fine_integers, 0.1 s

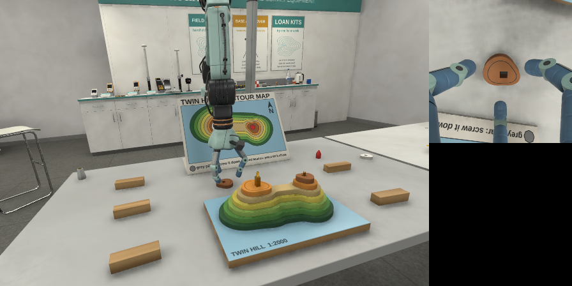R 433 -112 841, 1 0 -100, -33 -95 0, 66, tips 0 -41 146, 35 20 146, -36 21 147. Base. Camera 1024 -304 1128, -92 25 -28, 28 96 -5
43317,-11189,84139,-30966,5174,-97,6603,0,-4087,14630,3536,2013,14640,-3600,2062,14670,0,0,0

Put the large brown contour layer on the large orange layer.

43319,-11189,82639,-30961,5212,-124,6621,0,-4143,14632,3581,2012,14644,-3615,2083,14654,3,-21,0
